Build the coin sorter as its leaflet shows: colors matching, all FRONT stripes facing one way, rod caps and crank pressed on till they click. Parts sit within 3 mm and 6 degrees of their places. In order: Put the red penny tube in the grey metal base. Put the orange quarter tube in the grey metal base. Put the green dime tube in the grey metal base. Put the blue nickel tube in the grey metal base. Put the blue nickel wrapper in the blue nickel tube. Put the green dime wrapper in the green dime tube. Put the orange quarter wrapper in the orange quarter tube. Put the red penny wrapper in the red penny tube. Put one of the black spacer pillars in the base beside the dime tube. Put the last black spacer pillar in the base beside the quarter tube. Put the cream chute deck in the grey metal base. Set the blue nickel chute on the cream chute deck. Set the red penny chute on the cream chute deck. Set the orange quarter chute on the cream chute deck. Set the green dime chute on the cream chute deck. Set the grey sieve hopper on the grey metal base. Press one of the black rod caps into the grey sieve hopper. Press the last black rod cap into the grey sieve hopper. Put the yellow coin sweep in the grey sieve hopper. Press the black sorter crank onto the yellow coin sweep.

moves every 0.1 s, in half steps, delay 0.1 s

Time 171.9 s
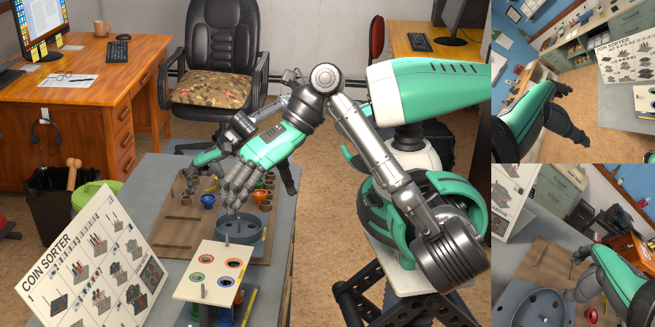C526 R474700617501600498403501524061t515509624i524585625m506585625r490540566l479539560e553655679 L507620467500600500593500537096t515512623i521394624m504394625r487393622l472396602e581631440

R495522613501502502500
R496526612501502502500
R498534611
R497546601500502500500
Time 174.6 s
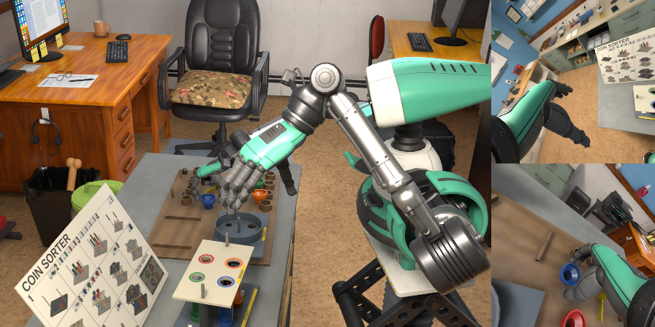C526 R472728649500600499403500526053t515513624i524580625m506581625r490540566l479539560e569660686 L507620467500600500593500537096t515512623i521394624m504394625r487393622l472396602e581631440

Rt500504500i500495500m500495500
Rt500504500i500495500m500495500
Rt500504500i500495500m500495500
Rt500502500i500499500m500499500
Rt500508499i500498500m500497499r500500498l500500499
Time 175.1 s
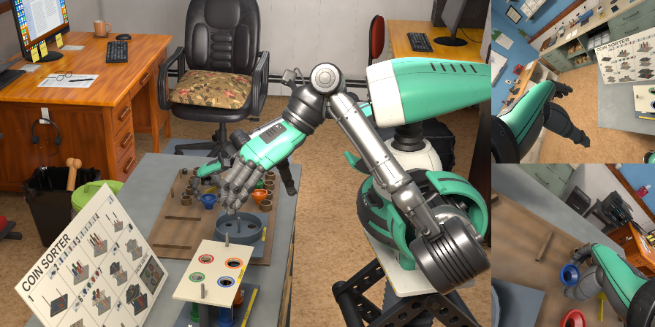C526 R472728649500600499403500526045t515515625i524575626m506575626r490540566l479539560e569660686 L507620467500600500593500537096t515512623i521394624m504394625r487393622l472396602e581631440

Rt501514498i499495499m500495498r500500497l501500497
R500494500t501515498i499494499m500494498r500500497
R500482500t501515498i499491499m500492498r500500497l501501497
R501464492r500500497l501500497
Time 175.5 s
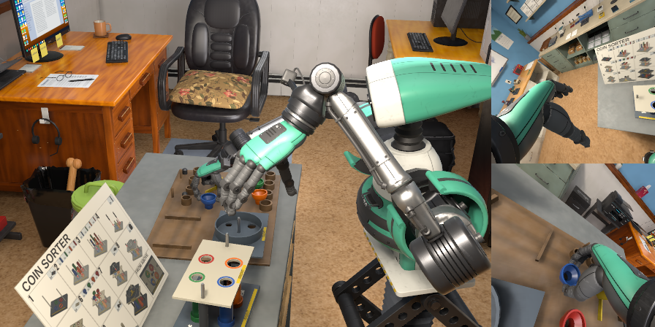C526 R472727649500600499403500526043t515517624i523575626m506575625r490540563l479539557e569660686 L507620467500600500593500537096t515512623i521394624m504394625r487393622l472396602e581631440

R504446476r500500497l500500498
R509438451t501515497r500500497l500500498
R510440424
R512448405i499493498r500501497l500501498
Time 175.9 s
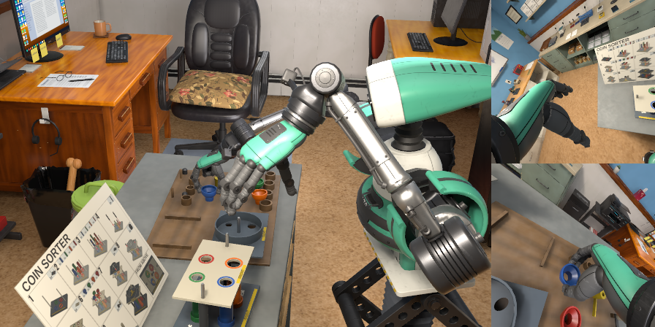C526 R474715640500600499403500526043t515517624i524574626m506575625r490540560l479540554e567659685 L508620467500600500593500537096t515512623i521394624m504394625r487393622l472396602e581631440

R513454399500502500500
R514456398
R514454398r500501498l500501498
R514454398e431482466
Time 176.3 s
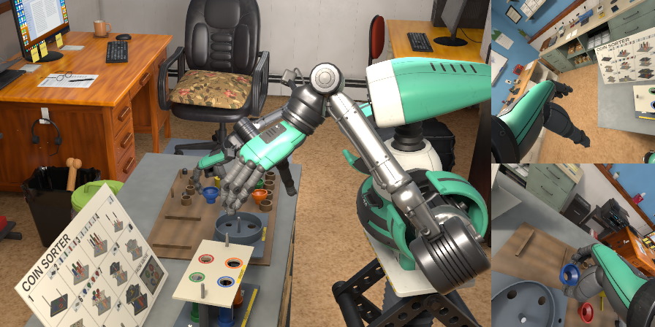C526 R477707622499600500404500527043t515517624i524574625m506575625r490541558l478540552e559659682 L507620467500600500593500537096t515512623i521394624m504394625r487393622l472396602e581631440

R513454399
R514456398r499502499
R514458398
R514458398
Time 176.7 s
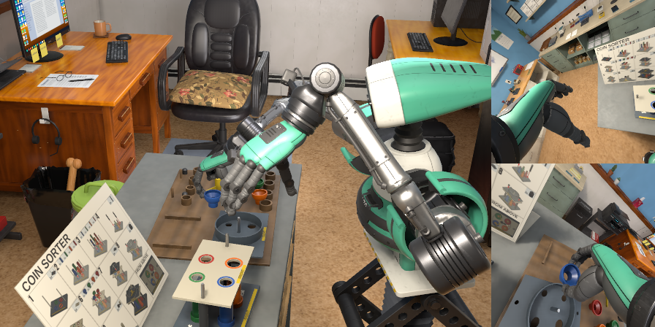C526 R480697598499600500404500527043t515517624i524574625m506575625r490543556l478541551e540654670 L507620467500600500593500537096t515512623i521394624m504394625r487393622l472396602e581631440

R516460396e432476429
R515462395e437470423
R515462395e442472416
R515464395e448476411
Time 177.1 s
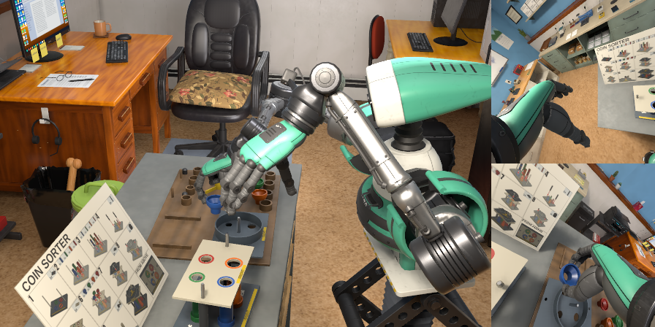C526 R483690579500600500404500527043t515517624i524574625m506575625r490543556l478541551e529650658 L507620467500600500593500537096t515512623i521394624m504394625r487393622l472396602e581631440

R516466394e455476407
R516468394498498501500e466464401
R516470394e477450403
R516470394e490440400
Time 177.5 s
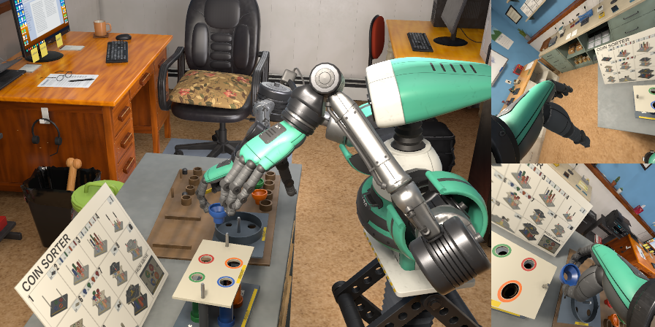C526 R487683557500600500403500526043t515517624i524574625m506575625r490543556l478541551e519644638 L507621467500600500593500537096t515512623i521394624m504394625r487393622l472396602e581631440

R516470394e497448399
R516476394e500468396
R516478394
R514494398
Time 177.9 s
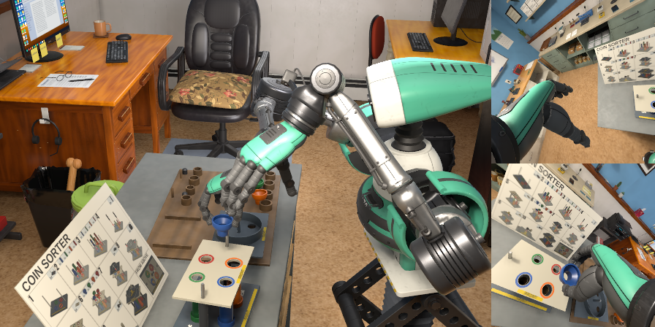C526 R490677532500600500403500526043t515517624i524574625m506575625r490543556l478541551e518633611 L507620467500600500593500537096t515512623i521394624m504394625r487393622l472396602e581631440

R515522405
R510550430
R503570466
R499568496e492526496
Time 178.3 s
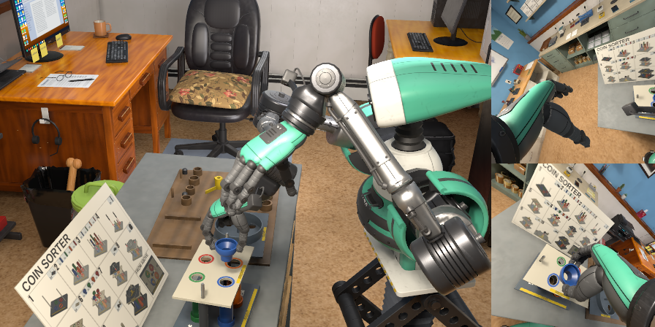C526 R493686517500600500403500526043t515517624i524574625m506575625r490543556l478541551e519638597 L508621466500600500593500537096t515512623i521394624m504394625r487393622l472396602e581631440

R500548503e495514504
R500524503
R501510502
R500504500
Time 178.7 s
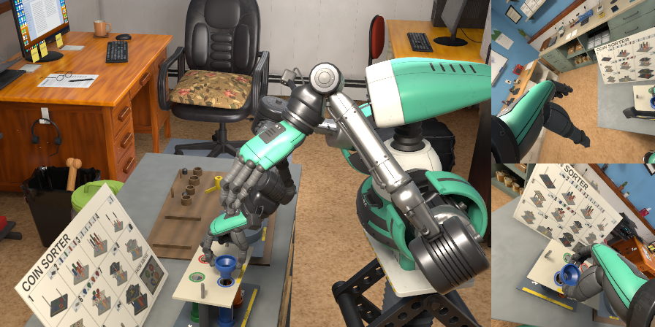C526 R492692517500600499403500526043t515517624i524574625m506575625r490543556l478541551e519640597 L507620467500600500593500537096t515512623i521394624m504394625r487393622l472396602e581631440

R500502500
hold
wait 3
R500500500
R498504501
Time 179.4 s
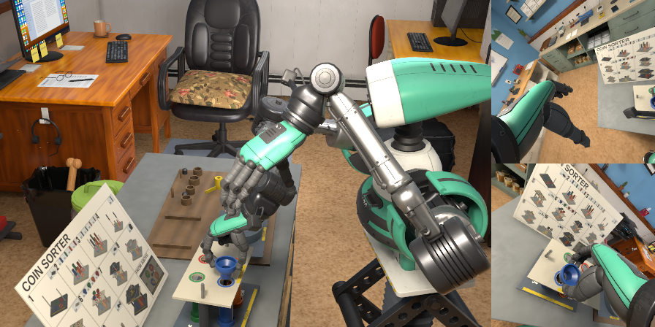C526 R493693517500600499403500526043t515517624i524574625m506575625r490543556l478541551e518640597 L507620467500600500593500537096t515512623i521394624m504394625r487393622l472396602e581631440

R497508503502500499500
R497510503
R498510501502500499500
R500510500502500499500
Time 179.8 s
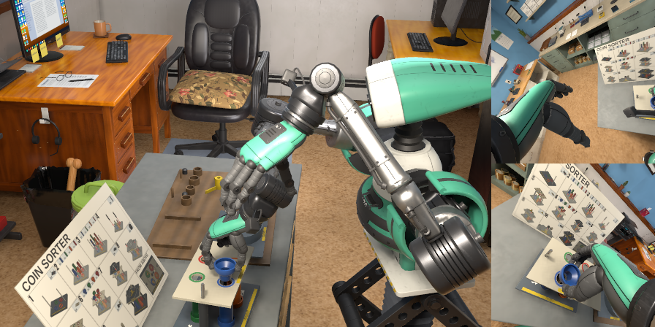C526 R492695517500600500403500526043t515517624i524574625m506575625r490543556l478541551e518642597 L507620467500600500593500537096t515512623i521394624m504394625r487393622l472396602e581631440

R500510500
R500512500
R500512500
R500510500
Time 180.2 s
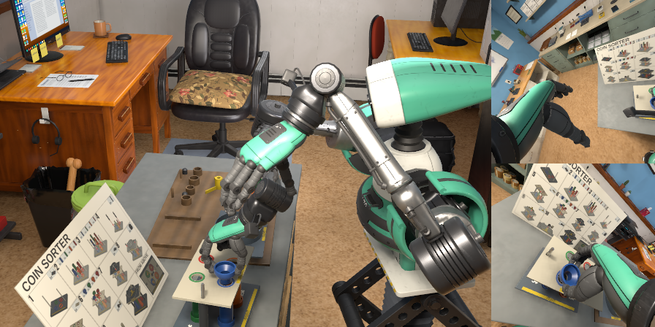C526 R492697517501600501403501526043t515517624i523574625m506575625r490543556l478541551e518643596 L507620467500600500593500537096t515512623i521394624m504394625r487393622l472396602e581631440

R500512500
R500514500
R500498500
hold
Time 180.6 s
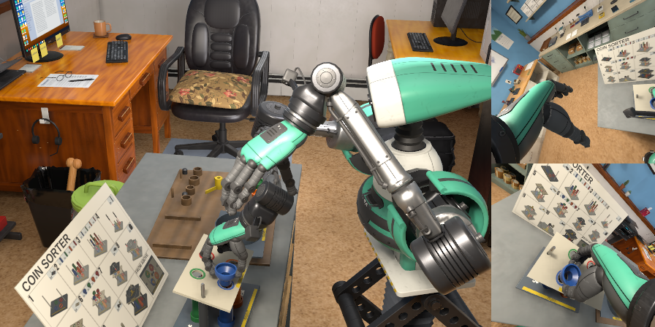C526 R492698517501600501403500526043t515516624i523573625m506575625r490543556l478541551e518643596 L508620467500600500593500537096t515512623i521394624m504394625r487393622l472396602e581631440

hold
hold
hold
hold
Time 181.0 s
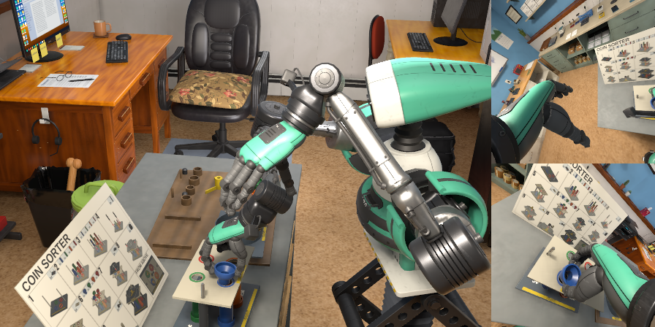C526 R492698517501600501403501526043t515517624i523574625m506575625r490543556l478541551e518643596 L507620467500600500593500537096t515512623i521394624m504394625r487393622l472396602e581631440

R501494502
R500490500
R500490500
R500494500
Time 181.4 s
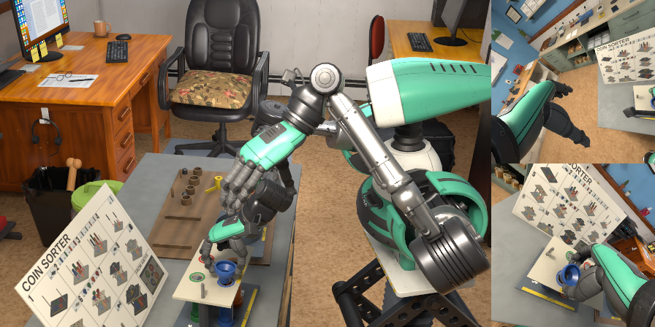C526 R492696517501600501403501526043t515517624i523574625m506575625r490543556l478541551e518643596 L507620467500600500593500537096t515512623i521394624m504394625r487393622l472396602e581631440

hold
hold
R500498500
hold
hold
R501498502
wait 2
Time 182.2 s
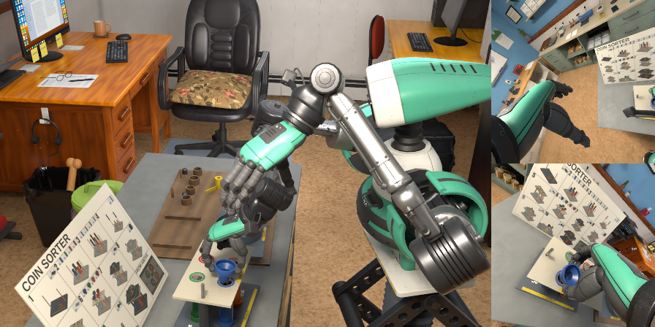C526 R492696517501600501403501526043t515517624i523574625m506575625r490543556l478541551e518642597 L507620467500600500593500537096t515512623i521394624m504394625r487393622l472396602e581631440

R500500500
R499500498502500496500
R500500497504500492500
R500502497505500488500
R500504497506500485500
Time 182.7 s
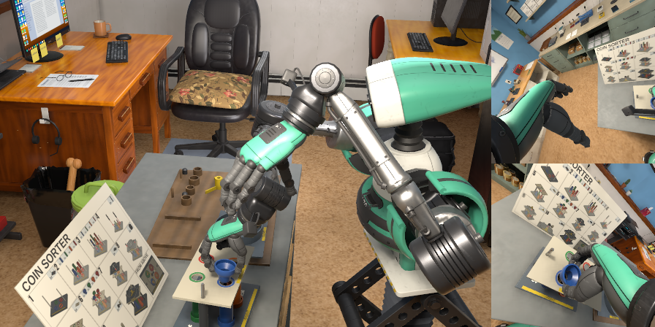C526 R492696517505600503404504526043t515517624i523574625m506575625r490543556l478541551e518643595 L507620467500600500593500537096t515512623i521394624m504394625r487393622l472396602e581631440

R499506498505500488500
R500508500
R500510500
R500510500
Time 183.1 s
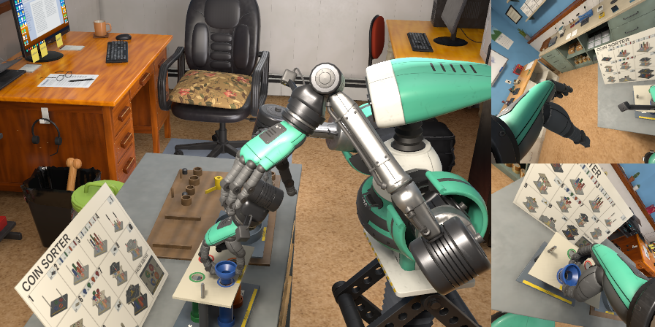C526 R492697517511599506404510526043t515517624i523574625m506575625r490543556l478541551e518644593 L507621467500600500593500537096t515512623i521394624m504394625r487393622l472396602e581631440

R500512500
R500512500
R500512500
R501510502
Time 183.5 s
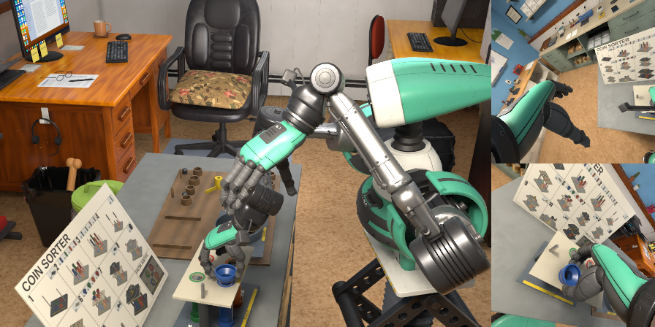C526 R492700517511599506404509526043t515517624i523574625m506575625r490543556l478541551e518646593 L507620467500600500593500537096t515512623i521394624m504394625r487393622l472396602e581631440

R501510502
R500508500
hold
R500500500
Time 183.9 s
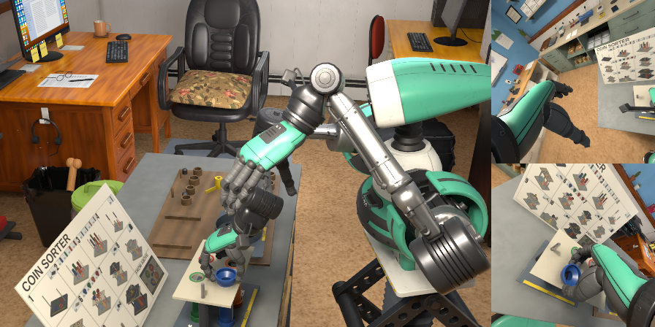C526 R492702517511599506404509526043t515517624i523574625m506575625r490543556l478541551e518647593 L507620467500600500593500537096t515512623i521394624m504394625r487393622l472396602e581631440

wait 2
Rt500508499i500497500m500496499
Rt500501500i500499500m500499500
Rt500499500i500501500m500501500
Rt500498500i500502500m500502500
Rt500498500i500503500m500503500
Rt500498500i500503500m500503500
Rt500493500i500510500m500508500r500499504l500500502
Rt500495500i500511500l500499503
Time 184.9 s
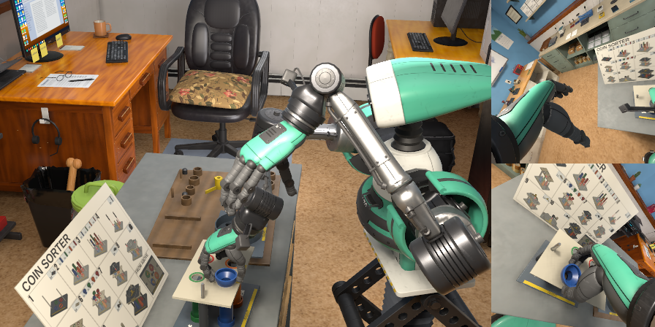C526 R492702517511599506404509526049t515513624i524576625m506578625r490543556l478541551e518647593 L507620467500600500593500537096t515512623i521394624m504394625r487393622l472396602e581631440

Ri500511500r500498507l501498506
Ri500508500l501499503
Rr500501503
Rr500500502l500500502
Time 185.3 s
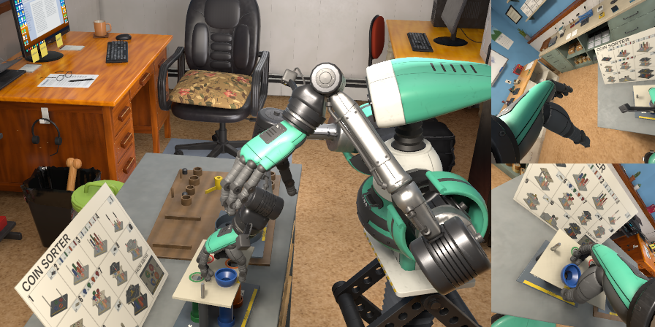C526 R492702517511599506404509526064t515508624i524588625m506585625r490541563l479540556e518646593 L508620467500600500593500537096t515512623i521394624m504394625r487393622l472396602e581631440

R500496500i500502500r500500502
R500484500i500501500r500499503
R500468513i500498500l500500502
R501456533i500496500e497472534
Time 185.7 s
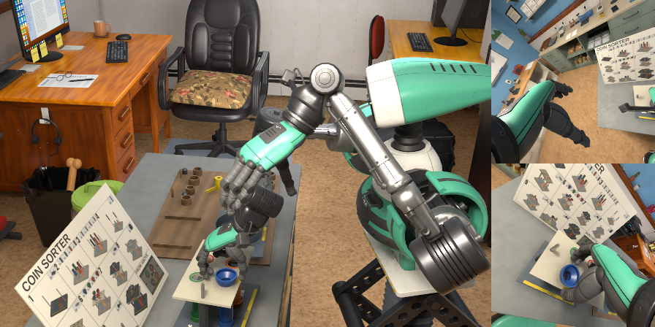C526 R492699518511599506404509526064t515508624i524589625m506585625r490540566l478540558e518645594 L507621467500600500593500537096t515512623i521394624m504394625r487393622l472396602e581631440

R503462560498500501500i500496500l501500501e491472559
R503480588498498504500e488482593
R504500608e489498610
R503504614498498501500e497500613
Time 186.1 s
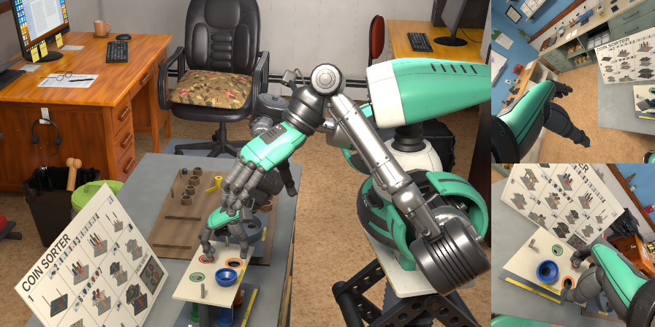C526 R492694534509600504403507525062t515508624i524586625m506585625r490540566l479540559e516641612 L508620467500600500593500537096t515512623i521394624m504394625r487393622l472396602e581631440

R504508613500498500500e507500616
R504510613501498502500
R503510611501498502500
R503510611498498501500
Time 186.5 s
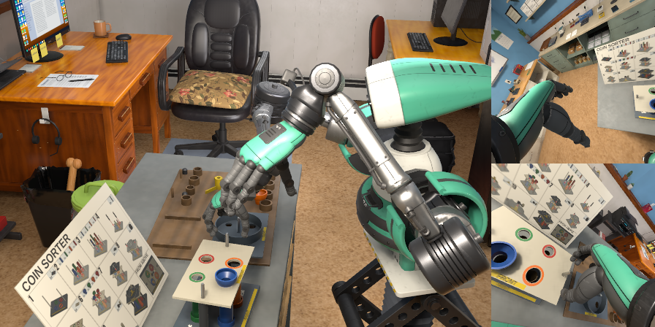C526 R493696557507600504403506524062t515508624i524586625m506585625r490540566l479540559e519642636 L507620467500600500593500537096t515512623i521394624m504394625r487393622l472396602e581631440

R503512611498498501500
R504514613e555516608
R503514611501498502500e565516604
R503514611500496503500e577518597
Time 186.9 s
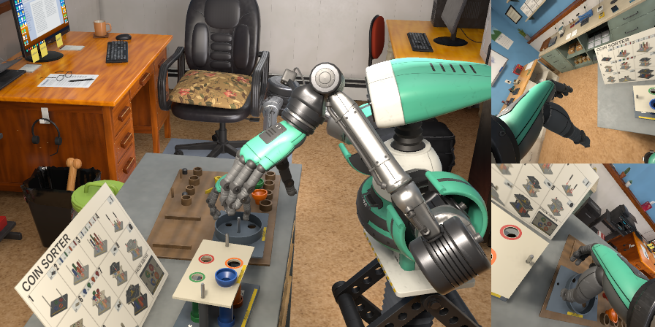C526 R493698581506600503403505522062t515508624i524586625m506585625r490540566l479540559e530646659 L507620467500600500593500537096t515512623i521394624m504394625r487393622l472396602e581631440

R505518610
R505518610498498501500
R505520610498498501500
R503520611500498503500
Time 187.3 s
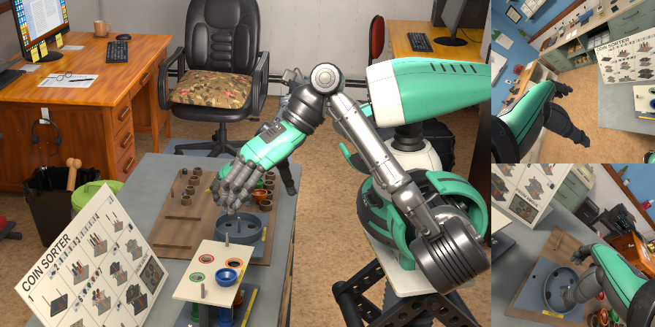C526 R494702604504600501402504520062t515508624i524586625m506585625r490540566l479540559e550653678 L507620467500600500593500537096t515512623i521394624m504394625r487393622l472396602e581631440

R503522611500498503500
R505524610500498503500
R505524610500498503500
R504524608
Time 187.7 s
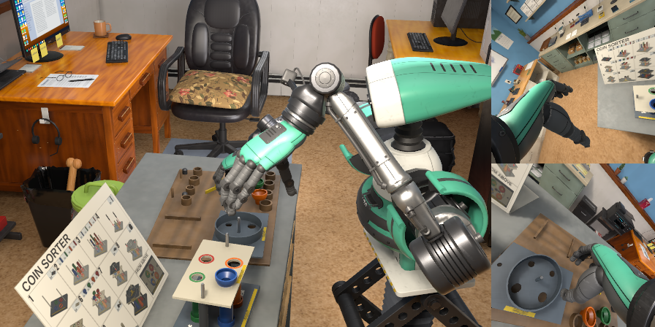C526 R494707627502600501402502518062t515508624i524586625m506585625r490540566l479540559e575659687 L507620467500600500593500537096t515512623i521394624m504394625r487393622l472396602e581631440

R504524608500498503500e602522507
R505526610e592524502 Le496504501
R503532596497498503500e573518497
R501542571e547506498
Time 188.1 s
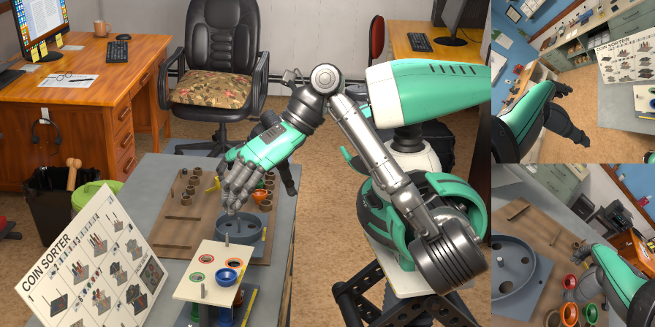C526 R494713648501600500401501516062t515508624i524586625m506585625r490540566l479540559e593663688 L508620467500600500593500537096t515512623i521394624m504394625r487393622l472396602e580631440

R503548544500500503500e524502498
R502538519501500502500e510500500
R501522504e500500500
R499510498e497500503
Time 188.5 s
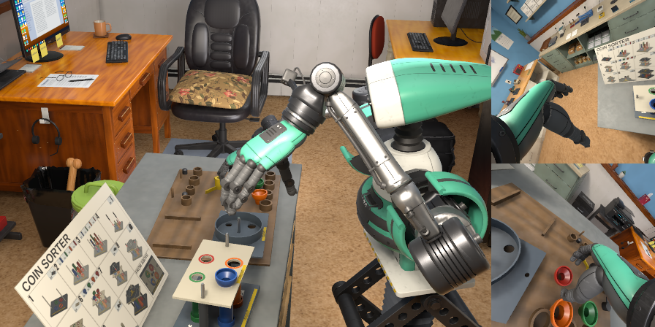C526 R495721654500600499401500516062t515508624i524586625m506585625r490540566l479540559e596663687 L507620467500600500593500537096t515512623i521394624m504394625r487393622l472396602e581631440

Re498500501
R500500500
hold
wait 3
R499512498
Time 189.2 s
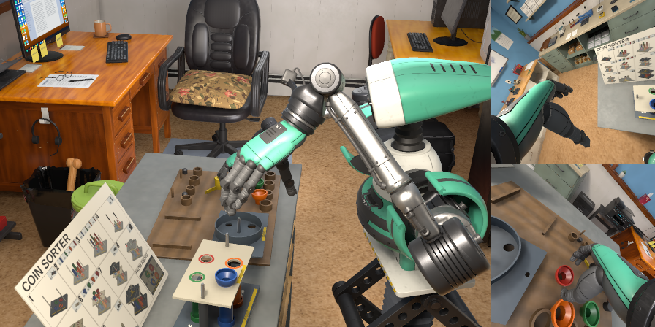C526 R495721654500600500401500516062t515508624i524586625m506585625r490540566l479540559e596663687 L507620467500600500593500537096t515512623i521394624m504394625r487393622l472396602e581631440

R497526500
R497534500
R498532501
R500520500
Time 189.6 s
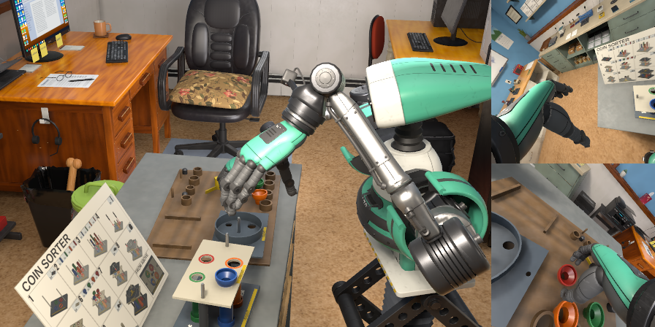C526 R494726654500600500401500516062t515508624i524586625m506585625r490540566l479540559e595663687 L507620467500600500593500537096t515512623i521394624m504394625r487393622l472396602e581631440

hold
hold
R500498500
Rt500503500i500497500m500497500
Rt500505500i500495500m500495500
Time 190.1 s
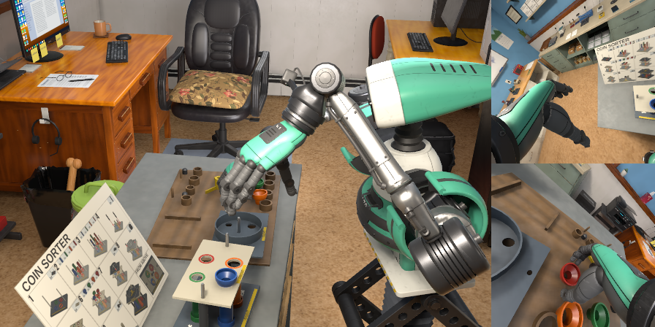C526 R494728654500600499401500516062t515508624i524586625m506585625r490540566l479540559e594663687 L508620467500600500593500537096t515512623i521394624m504394625r487393622l472396602e581631440

Rt500505500i500495500m500495500
Rt500505500i500495500m500495500
Rt500504500i500495500m500495500
Rt500504500i500495500m500495500
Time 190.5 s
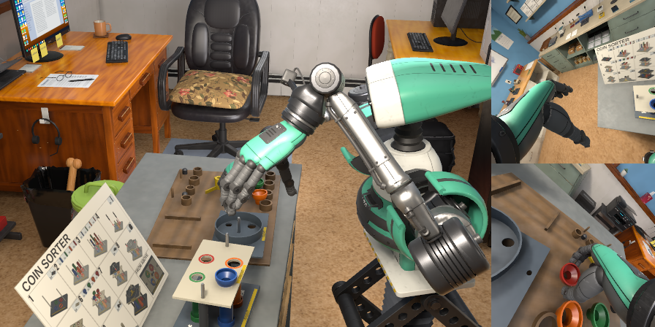C526 R494728654500600499401500516050t515514624i523579625m506579625r490540566l479540559e594663687 L507620467500600500593500537096t515512623i521394624m504394625r487393622l472396602e581631440

Rt500504500i500495500m500495500
Rt500499500i500495500m500498500
Rt500503500i500499500
Rt501509499i500498500m500497499r500500498l500500499
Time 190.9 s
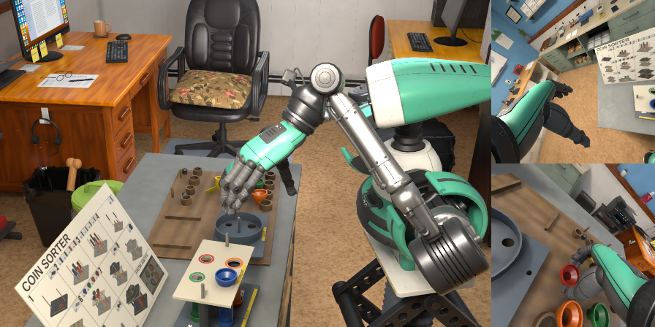C526 R494728654500600499401500516046t515514624i524575625m506575625r490540566l479540559e594663687 L507620467500600500593500537096t515512623i521394624m504394625r487393622l472396602e581631440

Rt501516498i499496499m500494498r500500497l500500497
Ri499494499
R500498500t501515498i499492499m500492498r500500497l501500498
R500488500r500500497l501501498
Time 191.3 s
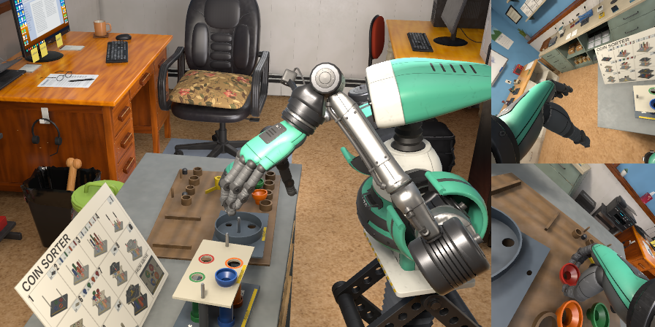C526 R494728654500600499401500516043t515517624i523575625m506575625r490540563l479540556e594663687 L507620467500600500593500537096t515512623i521394624m504394625r487393622l472396602e581631440

R500474497500498500500l501501498
R499454483500494500500r500500497l500500498
R495440465500488500500l500500498
R491438435500484500500e474500500
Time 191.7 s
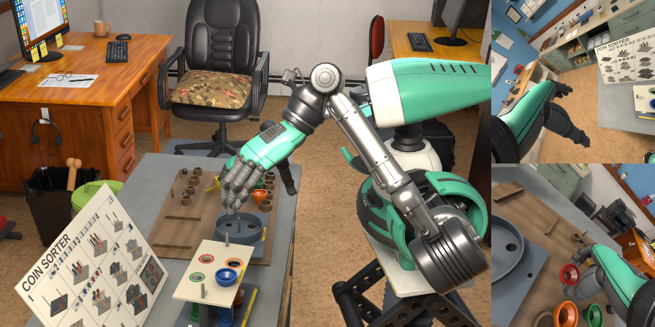C526 R494722652500600499401500513043t515517624i523575626m506574625r490540560l479540554e595662687 L507620467500600500593500537096t515512623i521394624m504394625r487393622l472396602e581631440

R487446412500482500500r500501497l500501498e453500502
R486452401500480500500
R486454401500480500500
R487454399500480500500
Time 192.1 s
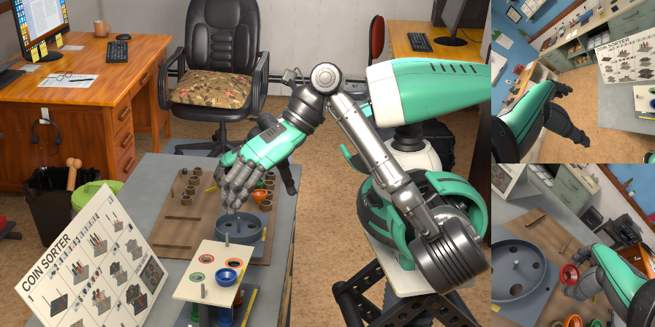C526 R491709631500600500400500498043t515517624i523575626m506574625r490541557l478541552e582661688 L507620467500600500593500537096t515512623i521394624m504394625r487393622l472396602e581631440

R487454396500480500500t500515497r500501499l500501499
R487454396500480500500
R486456398499480498500
R486460398497480500500r499501499e412470469
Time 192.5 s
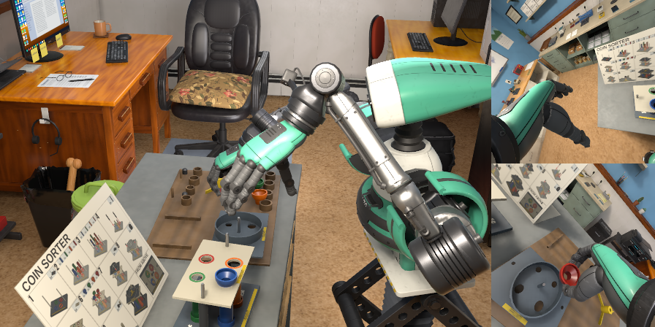C526 R489700610500600500401500484043t515517624i523575626m506574625r490542556l478542551e564656684 L507620467500600500593500537096t515512623i521394624m504394625r487393622l472396602e581631440

R486462395498480501500e414466462
R487462396500480500500e415464453
R486464395500480500500e419466445
R488468394498480501500e425466440
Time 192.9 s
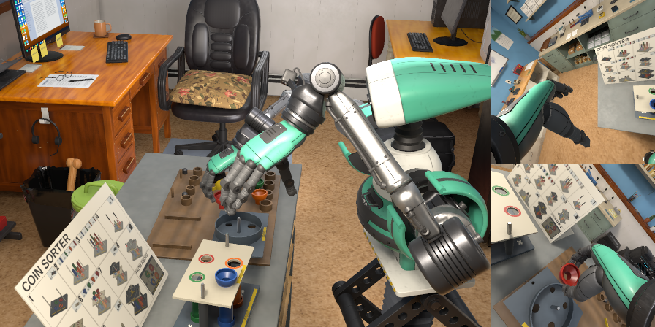C526 R486692588500600500405500469043t515517624i523575626m506574625r489542556l478542551e546649674 L507620467500600500593500537096t515512623i521394624m504394625r487393622l472396602e581631440

R488470394498480501500
R485470393498480501500
R487472392498478501500
R488474394498478501500e447476422
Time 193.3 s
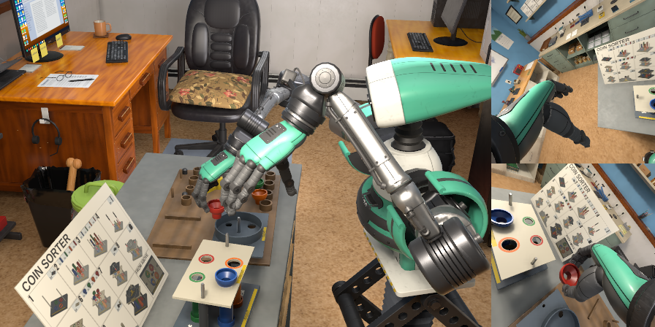C526 R484687566500600500411500455043t515517624i523575626m506574625r489542556l478542551e531643659 L507620467500600500593500537096t515512623i521394624m504394625r487393622l472396602e581631440

R488476394498480501500
R487482392498480501500
R486494398498480501500
R489524426498482501500
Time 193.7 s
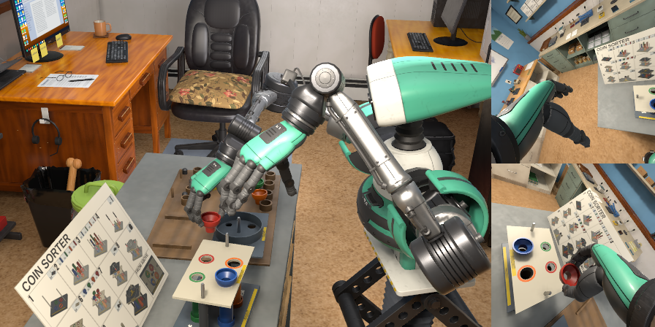C526 R481683543500600500418500442043t515517624i523575626m506574625r489542556l478542551e521640641 L508621467500600500593500537096t515512623i521394624m504394625r487393622l472396602e581631439

R494552461500486500500e486516473
R498552488498492501500
R500532500498496501500
R500516503
